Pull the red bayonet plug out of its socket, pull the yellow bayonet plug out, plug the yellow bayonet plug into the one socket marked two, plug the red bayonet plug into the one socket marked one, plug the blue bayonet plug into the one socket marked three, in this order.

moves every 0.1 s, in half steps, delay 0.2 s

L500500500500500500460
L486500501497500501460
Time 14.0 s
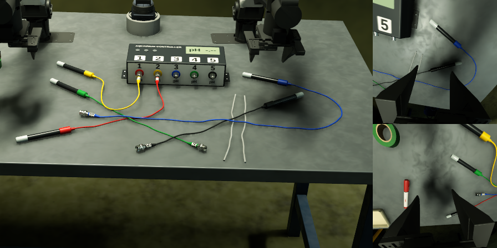C533 R408666578500600503600499507075 L556667588499600502600501507075

L465500500496500500460
L441500502493502500478
L422500502488502500500
L407500503487502499500
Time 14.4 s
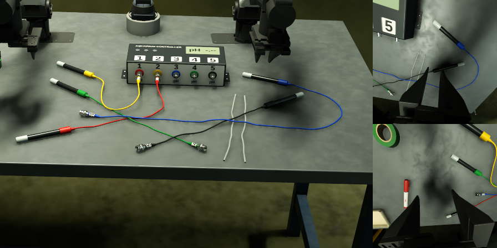C533 R408666578500600503600499507075 L549668588499600500600501506023

L400500500487502499500
L394502502487502499500
L395502504488502500500
L397504504488502500500
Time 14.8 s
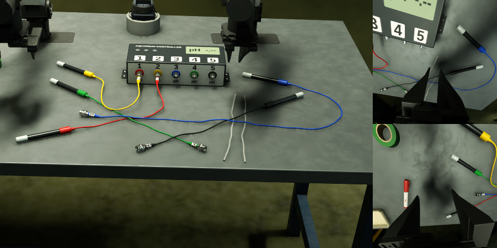C533 R408666578500600503600499507075 L530668588499600491600501504023

L397506501487504499500
L398512499487504499500
L401518499488502500500
L415526498491502499500
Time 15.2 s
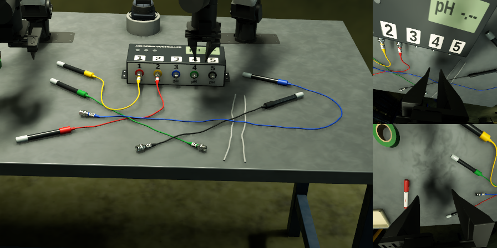C533 R408666578500600503600499507075 L509670589499599483600501502023

L430534500491502499500
L443538501
L455538501494500499500
L465536500
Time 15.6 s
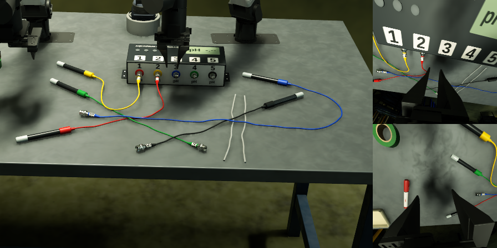C533 R408666578500600503600499507075 L495675589498597477600502501023

L474530501498500499500
L485522502498500499500
hold
L499508502
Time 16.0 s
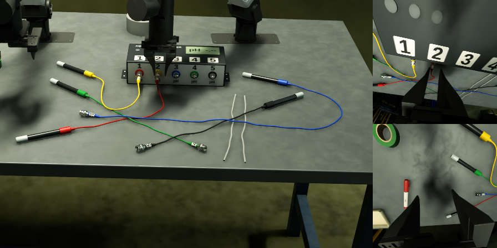C533 R408666578500600503600499507075 L489680589498597475600502500023

hold
hold
L497512498498500499500
L494520499
L494524499
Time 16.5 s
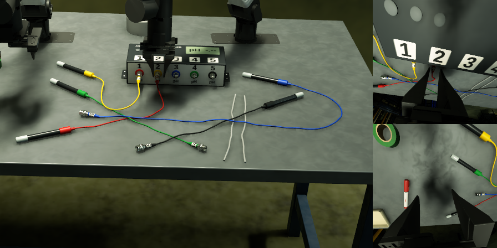C533 R408666578500600503600499507075 L489681589499597475600502500023

L498522499
L501516498
hold
hold
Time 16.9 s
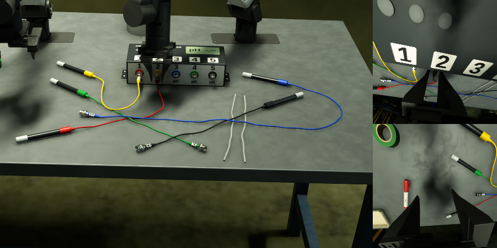C533 R408666578500600503600499507075 L489684589498597474600502500023

L502506501499500497477
hold
hold
hold
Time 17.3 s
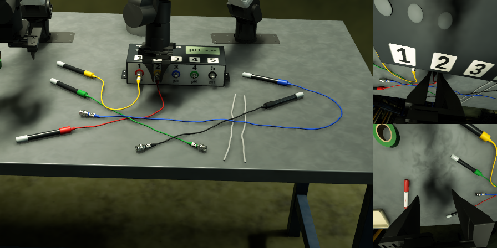C533 R408666578500600503600499507075 L488684589499596474600501500008

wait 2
L497498470487496502500
L494488440475494503500
L489478414464492506500
L488470392456490506500
L489476405466492505500
L494486445485496505500
L504506500508502498500
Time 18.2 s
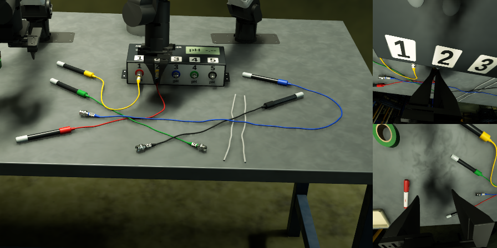C533 R408666578500600503600499507075 L488682581499594465600502502008

L506518529522506495500
L504516524516506496500
hold
L502504501
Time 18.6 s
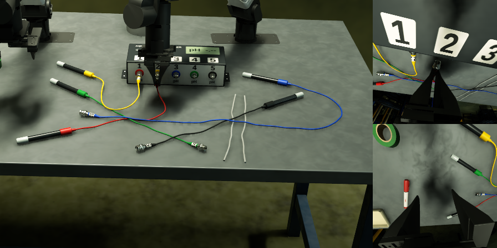C533 R408666578500600503600499507075 L489683583499596473600501500008

L502504501503500499500
hold
hold
hold
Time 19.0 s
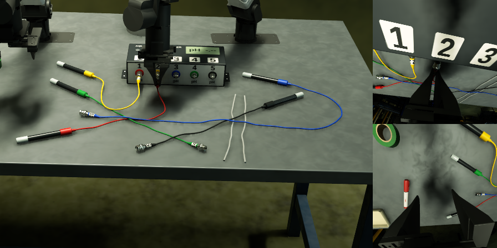C533 R408666578500600503600499507075 L489684584500597474600500500008

L483512494504500500500
L466520491508500502500
L465528488508500502500
L471528494
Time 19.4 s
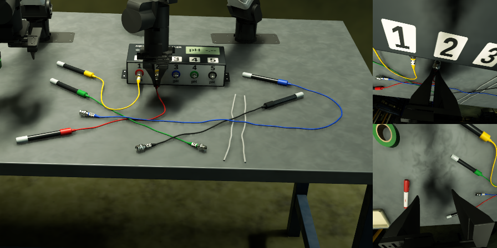C533 R408666578500600503600499507075 L486685583499597476600501500008

L481528496
L489524498502500501510
L493516500502500501507
hold
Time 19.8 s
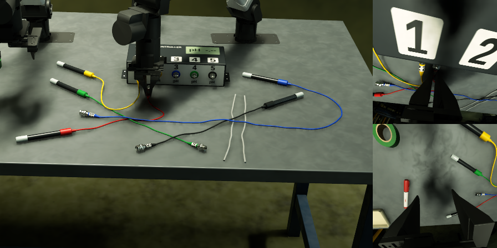C533 R408666578500600503600499507075 L483690581499598478600501500016

hold
hold
hold
L499482497
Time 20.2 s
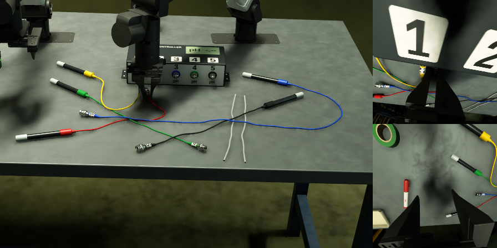C533 R408666578500600503600499507075 L483690581499598478600501500015

L499456497
L491438504499500502500
L485436514496500502509
L475452527493500503500
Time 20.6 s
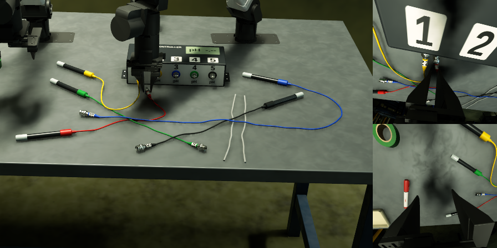C533 R408666578500600503600499507075 L482684581499598478600501500015

L464474537490500501500
L469500535492498502500
L483518525495498501500
L495526513
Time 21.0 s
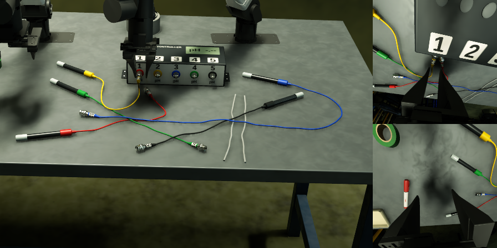C533 R408666578500600503600499507075 L477679587498597474600502500024

L500524504498500499476
L500512500
L498502499
hold
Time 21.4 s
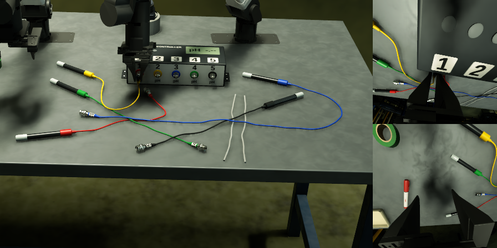C533 R408666578500600503600499507075 L477684589499596474600501500008

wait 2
L494494471488496504500
L493488442476492504500
L488480416466490505500
L487472397458488508500
L491476410468492507500
L499492467495498504500
L503514514516504496500
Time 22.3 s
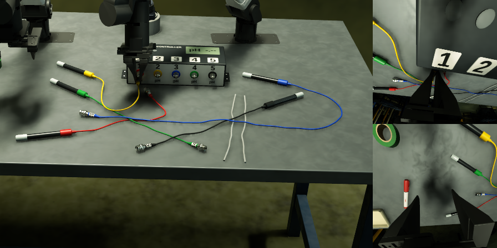C533 R408666578500600503600499507075 L476682580499593463600502503008

L504524535525508494500
L506518525
L501508514508504498500
hold
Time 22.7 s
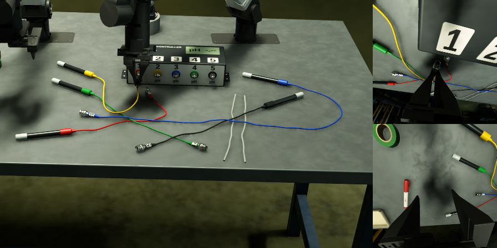C533 R408666578500600503600499507075 L477684583500596472600501501008

hold
hold
hold
hold
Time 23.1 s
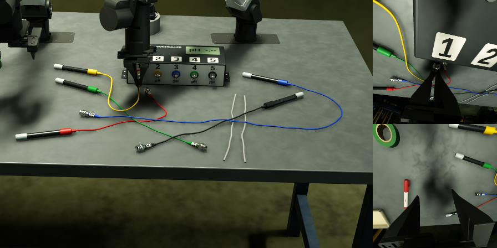C533 R408666578500600503600499507075 L477684583500596473600500500008

hold
hold
hold
hold
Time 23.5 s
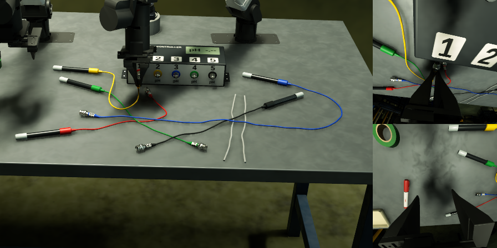C533 R408666578500600503600499507075 L477684583500596473600500500008

hold
hold
hold
hold
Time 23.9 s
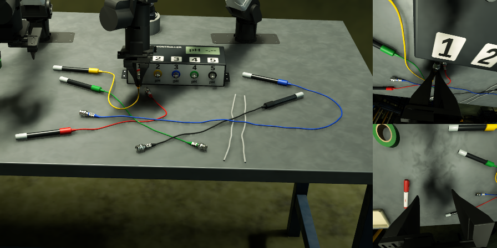C533 R408666578500600503600499507075 L477684583500596473600500500008

hold
hold
L519500500499500502500
L539496498
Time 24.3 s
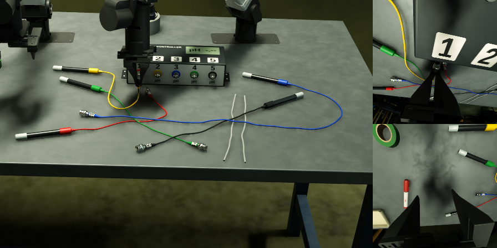C533 R408666578500600503600499507075 L477684583500596473600500500008

L551496500499502502500
L547492500
L535492507
L519492511
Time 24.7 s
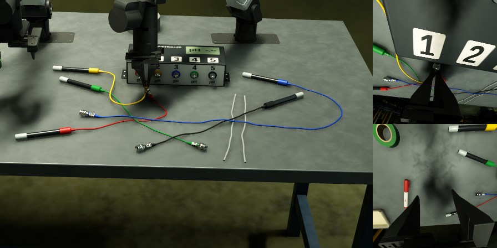C533 R408666578500600503600499507075 L485685583500596473600500500008

L508494510
hold
hold
hold
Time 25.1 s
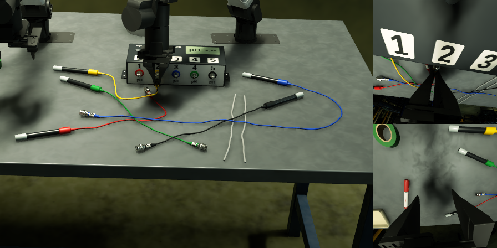C533 R408666578500600503600499507075 L489684585500596473600500500008

hold
hold
hold
hold
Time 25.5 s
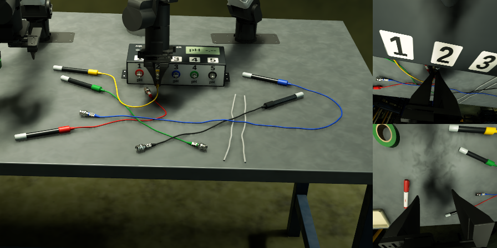C533 R408666578500600503600499507075 L489684585500596473600500500008

L494494506500500504500
L491494511
L494494510501500503500
L493494512501500503500
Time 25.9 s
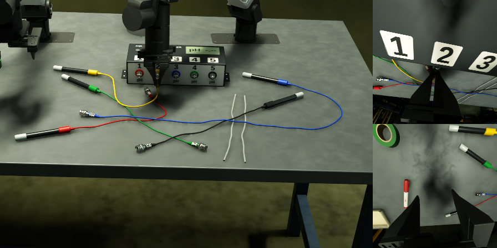C533 R408666578500600503600499507075 L488684586499596473600501500008

L496494514503500502500
L497494517504500500500
L499494521507502500500
L501494526510502499500
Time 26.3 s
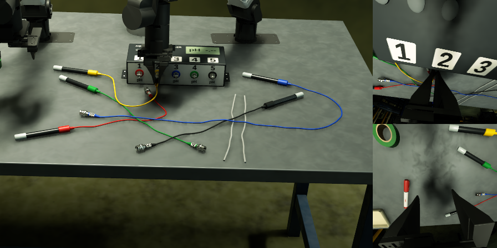C533 R408666578500600503600499507075 L488684587499597474600501500008

L502494532512502500500
L502494536513502498500
L502494539
hold
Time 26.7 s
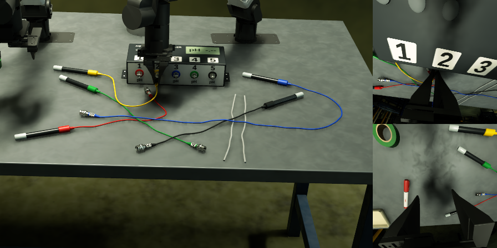C533 R408666578500600503600499507075 L488684588499597474600501500008

hold
hold
hold
hold
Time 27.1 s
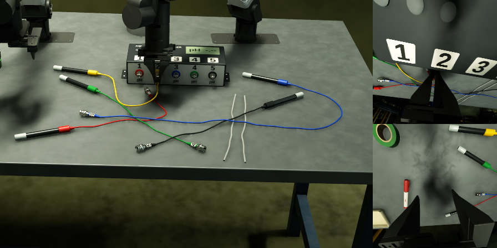C533 R408666578500600503600499507075 L488684588500597474600501500008

L501500564524506498500
L505504592534508497500
L508506615543508495500
L514508637555510491500
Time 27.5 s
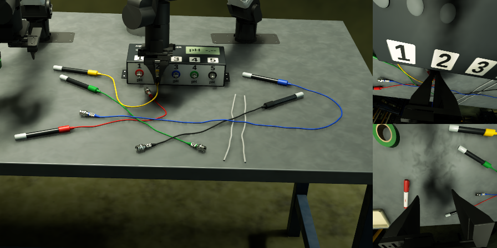C533 R408666578500600503600499507075 L488684589500597475600500500008

L518506660566512488500
L524504678574512486500
L526502681575512484500
hold
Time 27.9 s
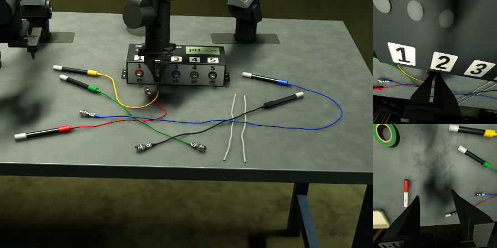C533 R408666578500600503600499507075 L488684590499597476600501500008

hold
hold
L525502672572512485500
L522502646561508488500
